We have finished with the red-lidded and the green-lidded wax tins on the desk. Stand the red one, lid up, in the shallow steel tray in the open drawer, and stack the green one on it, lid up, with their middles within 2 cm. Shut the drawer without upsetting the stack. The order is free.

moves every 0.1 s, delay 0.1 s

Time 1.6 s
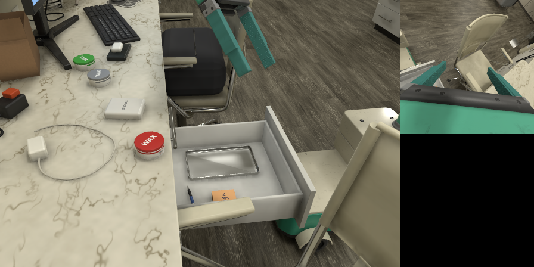C538 R527571390546571446450471418128e496536524

hold
R499500500
R496501498501502500500e501504498
R491502494502505501500e502510494
R484503491503508502500e503517490
R477505488504511502500e504522486
R470507486505516501500e506527483
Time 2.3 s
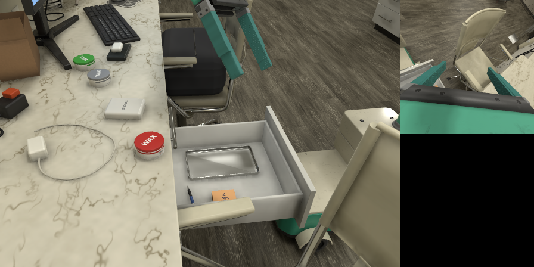C538 R523572388541573445445472421128e497540521

R464508486506520501500e509531480
R458510487506525501500e512535478
R453513491507529499500e515537477
R451516496507532497500e517537476
R451519502507535496500e520537476
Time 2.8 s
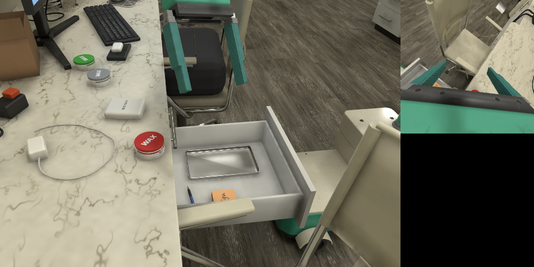C538 R503576381519579442418480446128e503557510

R453522508507536495500e521535477
R458525513507535494500e522532479
R464527518507534494500e522529481
R472526520507531494500e521525483
R479524520506526494500e518520486
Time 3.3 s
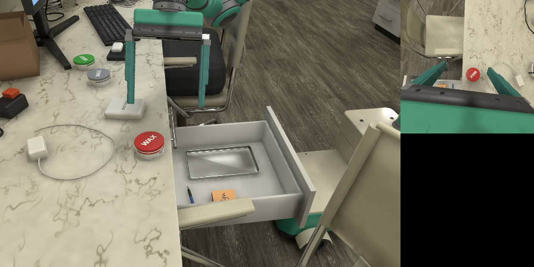C538 R480589385493586449400494503128e514575500

R485520518505521496500e514515490
R491514513504514498500e510510494
R495507507502507499500e505505496
hold
R500500500
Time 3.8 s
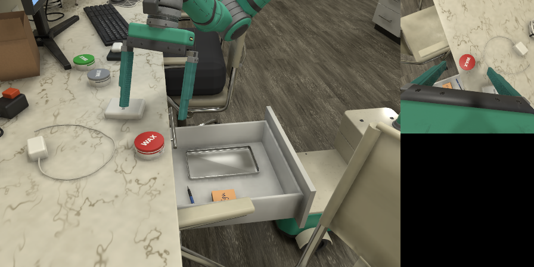C538 R472598392485590460406500535128e521583495

hold
hold
R499508497500500500462
R498518493
R497526490
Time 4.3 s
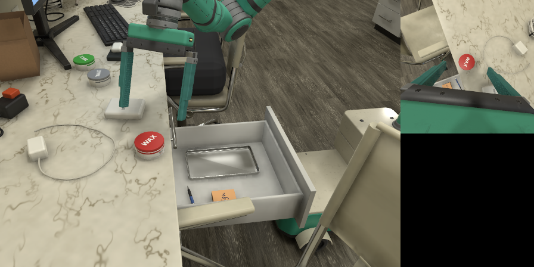C538 R472600391485590460406500535099e522584495

R496529489
R496525490
R497519492
R498515494
R499513496
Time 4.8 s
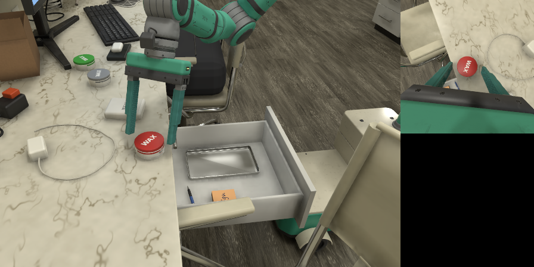C538 R471612387485590460406500535090e524586493

R499507498
hold
hold
R500500500
R500500500500500500460
R500500500500500500460
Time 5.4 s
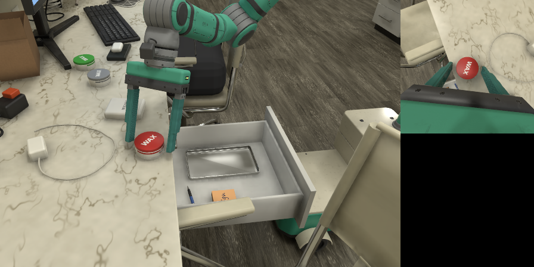C538 R470616385485590460406500535088e526587493

R500500500500500500460
R500500500500500500490
R499498500500501500490
R498489500500502500490
R495478500498503501500
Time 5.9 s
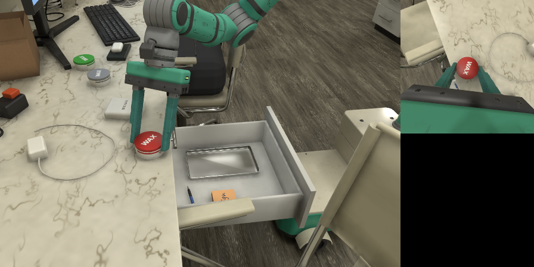C538 R470614385484590460407500537064e525586492

R486472499496508502500
R478471498494513503500
R474475503493515504500
R474480512493516505500
R477483525494517505500
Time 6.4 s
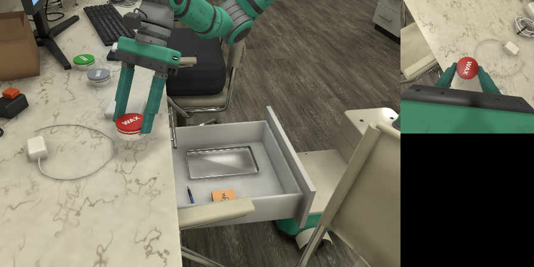C538 R459601387470585456417500556064e523585493

R480484536495516505500e518515513
R485487546496515504500
R490489552497513503500
R494489556498511503500
R497491556499510502500
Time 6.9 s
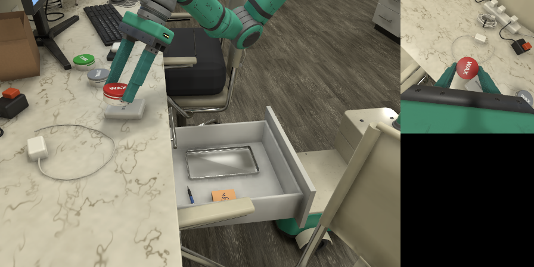C538 R451593412453579459435500576064e534593502

R500492555500508501500
R502493556500507500500
R504494556500507500500
R505495556500507500500
R507496555501506500500
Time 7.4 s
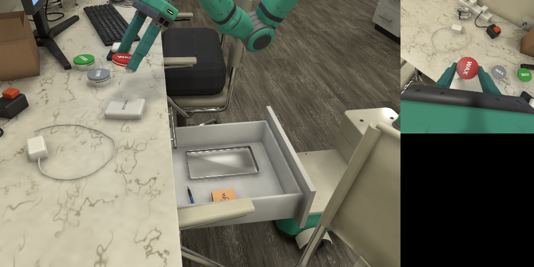C538 R451590439447577465445501584064e544598510

R509497555501505500500
R510498555501505500500
R511499555500504499500
R514501554501504499500
R517502554501504499500
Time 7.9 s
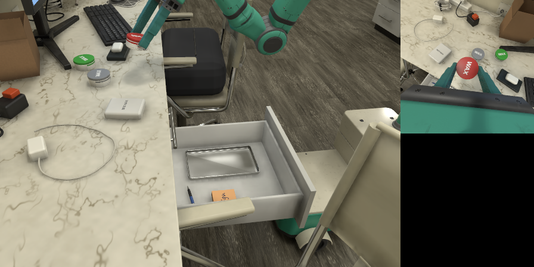C538 R455588469444577470453501589064e557603515

R520505551501503499500
R523508550501502499500
R528513545
R533517539
R539523526501498498500
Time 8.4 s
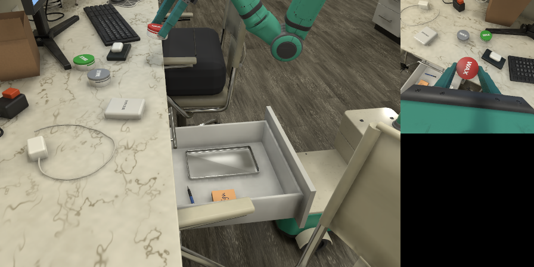C538 R467593495442577473457500591064e572608512

R543529513501497498500
R544532499501496498500
R544533488501494498500
R544533480501493498500
R542533477500493499500e536490433
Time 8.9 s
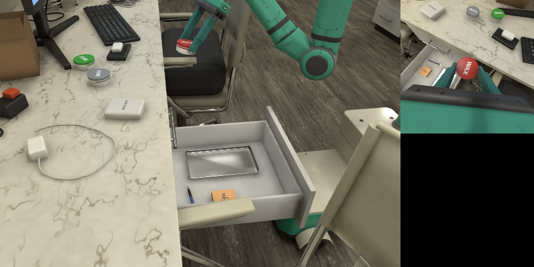C538 R489608498446578470451500587064e593612486

R539533474500494499500
R538531472501494499500e541483451
R539530471501493498500e546482464
R538530470501493498500e545479467
R538529468500493499500e543475465
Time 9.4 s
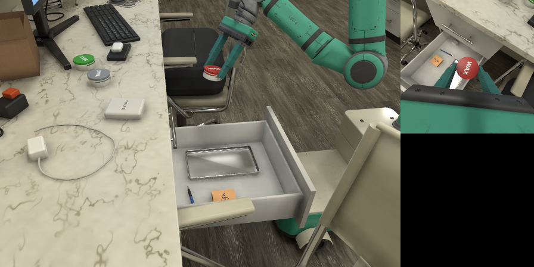C538 R511625485451579464441500581064e616604457

R538527467500492499500e541472468
R539527468500492499500e540471472
R540526470501493499500e540470477
R541525472501493499500e540468481
R543523474501493499500e538468485
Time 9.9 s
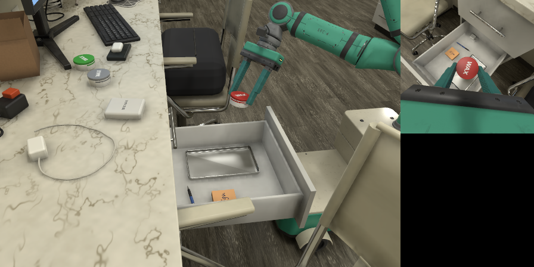C538 R533640469457580459431500572064e639589442

R547521478500492499500e537468489
R550519483501492499500e536469494
R552513493501492499500e534472499
R554507503501493498500e532474504
R552500516501494498500e529480510
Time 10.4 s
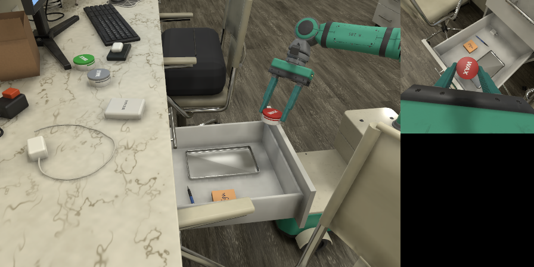C538 R562650462465582454421500561064e662569438

R547494526501494498500e525486514
R541490534502495498500e519494518
R534487540502496498500e514501521
R527486546502496498500e509510527
R518486548502495498500e504520534
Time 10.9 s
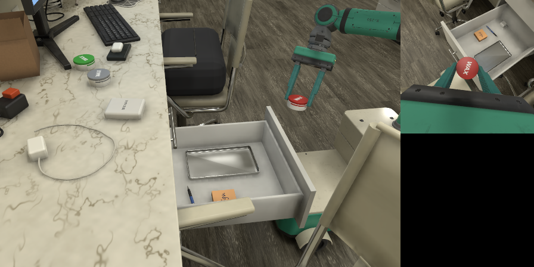C538 R581645479470584454416500554064e671565446

R502492548502494498500e495532542
R485499543503492498500
R468511525503491498500e489536558
R457521506503492498500e485531550
R454527493503493499500e477528534
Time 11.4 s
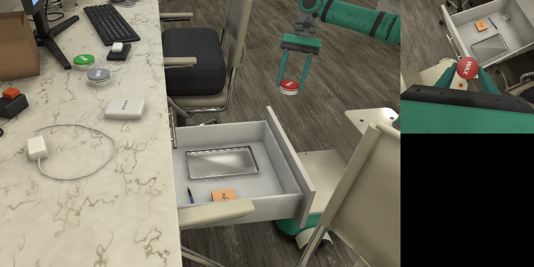C538 R575646498479587454409501542064e668581470

R454527486503494499500e473526522
R456528482503494500500e472523517
R457528481502494500500e471522515
R459528480501495500500e469520513
R460529478501495500500e469519512
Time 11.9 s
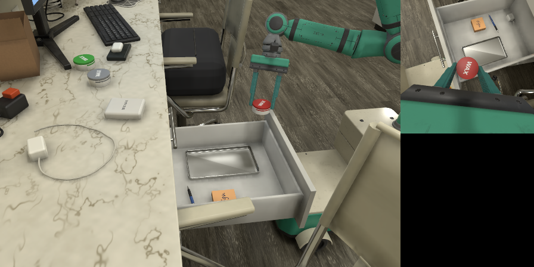C538 R551661489486589456405501531064e653595483

R460530478502495500500e468517511
R461530478502495500500e466516510
R462531478501495500500e466515509
R463532478501496500500e466513508
R466532479501496500500e467511507
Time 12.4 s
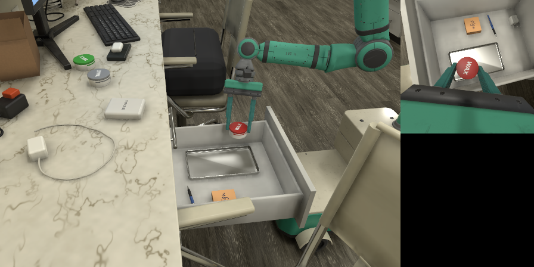C538 R531678476491590457402501522064e634605489

R470532481501496501500e470509505
R479527487
R488520493501499501500
R495511497
R499503499500500500500
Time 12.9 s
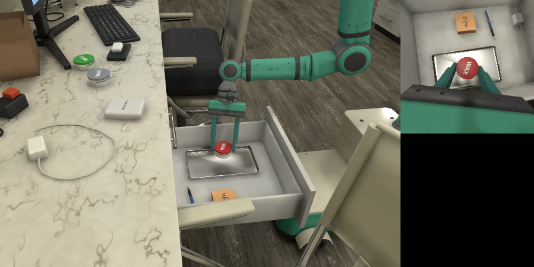C538 R519693468493590458401500517064e619609491

hold
hold
R500510501
R500521501
R500523500
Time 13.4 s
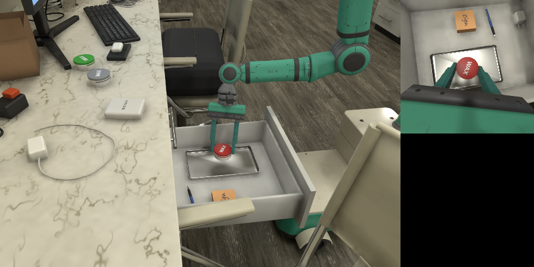C538 R519696468493590458401500517064e619610491

R500519500
R500514500
R500510500
R500505500
hold
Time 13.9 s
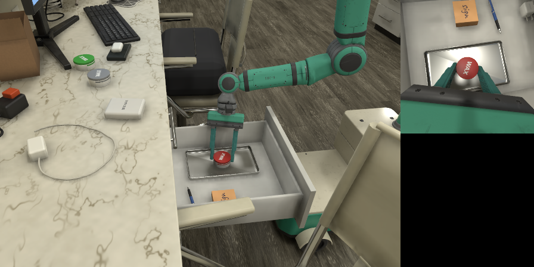C538 R519704468493590458401500517064e616610492

hold
R501503500500500500526
hold
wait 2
R499493501
R499483502
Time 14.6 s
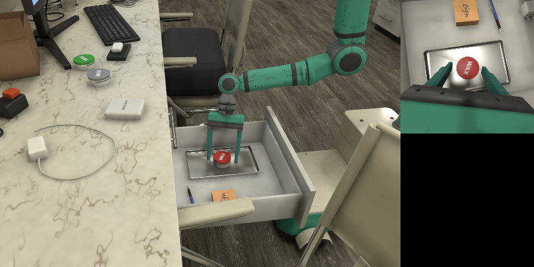C538 R519704468493590458401500517090e616610492

R497470505500501500500
R493458508500502500500
R487451510500504500500e498500497
R483449512499505500500e492502497
R480449514498506500500e487502499
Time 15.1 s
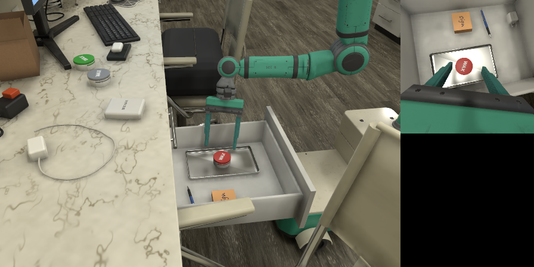C538 R516687471491590458402500520090e618610491

R479450514498507500500
R480449514499509500500
R482447513499510500500
R484447511498511500500
R484447509498511500500
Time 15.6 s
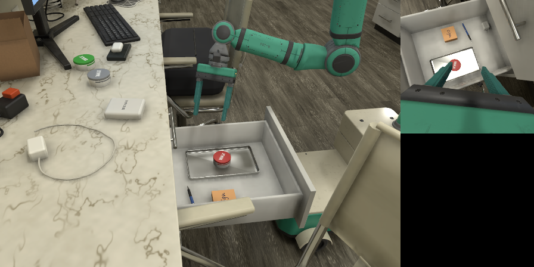C538 R506659478484589458406499535090e611611491

R484446508497512501500
R482446508497513502500
R479448508496513502500
R474449507495513503500
R469452506495513504500
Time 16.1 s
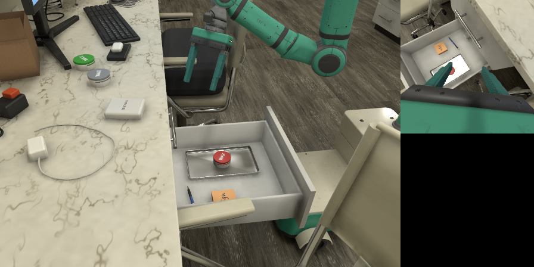C538 R496631483472587459417500555090e600612493

R464455504496513504500
R459460503497513503500
R454466501498511502500
R451473498499509501500
R448480496500507500500
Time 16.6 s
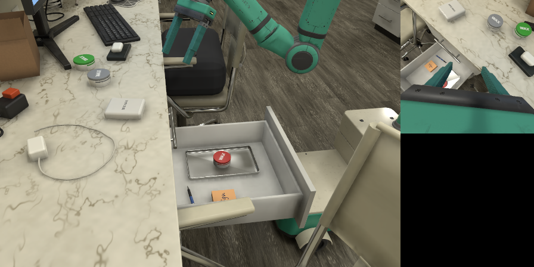C538 R476608484458582461432500573090e579611497

R447485497501506498500
R446489499502504498500
R446492503503502498500e453481510
R446495509502501498500e457479519
R447497517e462477529
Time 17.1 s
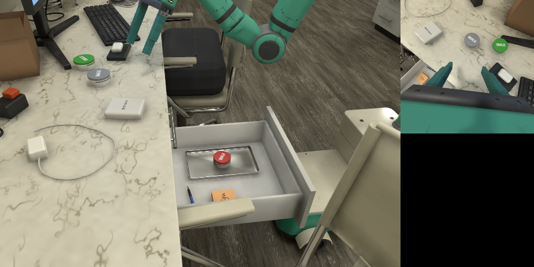C538 R445600483459585468439500579090e546600502

R450498523501499501500e468476535
R452500526500498502500e473475539
R455501527499497502500e477474539
R461502521499498502500e481478527
R471502509499499502500
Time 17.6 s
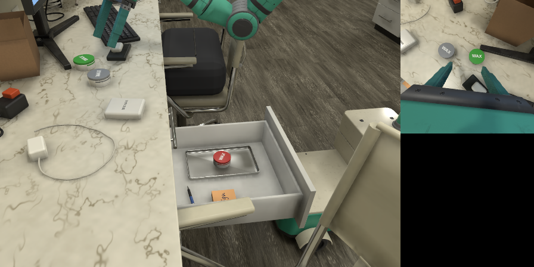C538 R420599493460585467437500578090e532588517

R482502501499499502500
R492502500
hold
hold
hold
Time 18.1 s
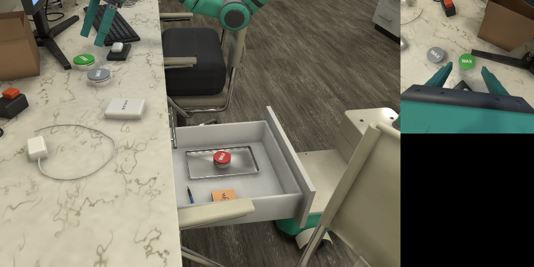C538 R411600495459584465436500577090e527584520

R496507497
R492516494
R489523490
R487526489
R488523491
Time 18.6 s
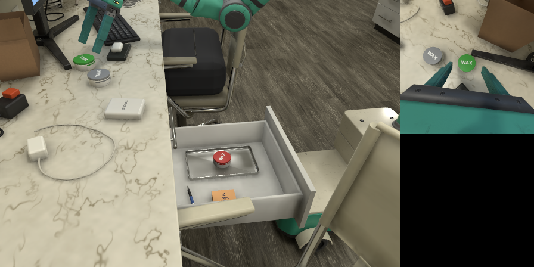C538 R409606493459584465436500577090e527584519

R491517494
R493513495
R495511495
R497506497
hold
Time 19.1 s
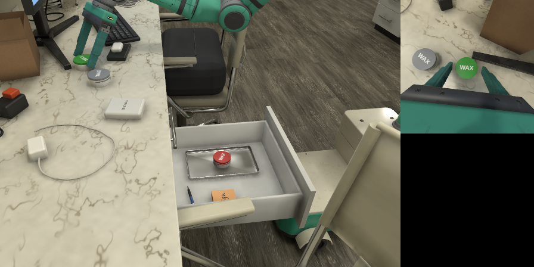C538 R404615489458584465436500577090e526584517

hold
R500500500500500500460
R500500500500500500460
R500500500500500500460
R500500500500500500490
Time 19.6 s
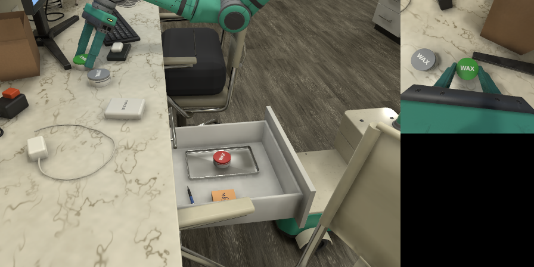C538 R404616488458584465436500577065e526584516

R500498499500500500490
R503489498500501500490
R507479494499502501500
R513471484498504502500
R518467473497507504500
R523469465497508505500
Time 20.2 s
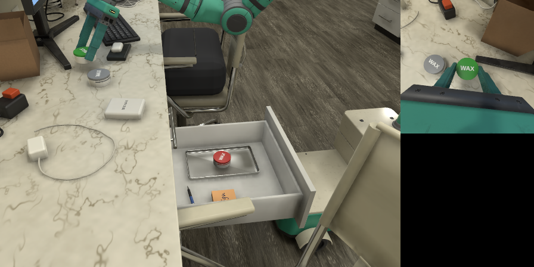C538 R409604482453582466441500581065e530587514

R527473461497508505500e519519479
R530478460497506504500
R534482462497505504500
R541487468498501503500
R547492475499497501500
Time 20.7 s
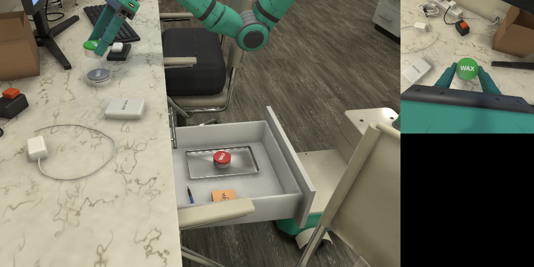C538 R425593464444576468450500587065e539596506

R551499487500492499500
R554506498502488497500
R555512508503485495500
R554516514503484494500
R552520517503485495500
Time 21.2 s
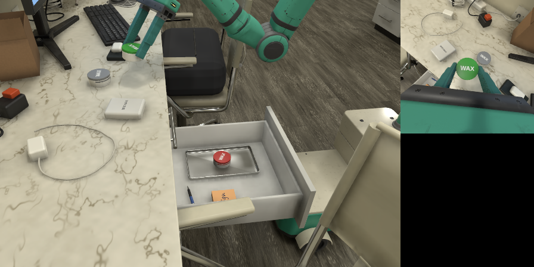C538 R456596463454579459433500574065e559605504

R551523516503487496500
R550525512502491497500
R549527508
R546531502500501499500
R543535497499504500500
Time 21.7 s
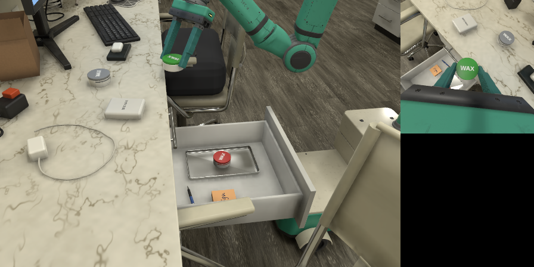C538 R483610469462581456425500566065e586612494

R538539495499506501500
R534543496500506501500
R529547499
R525550501
R522552503501499499500
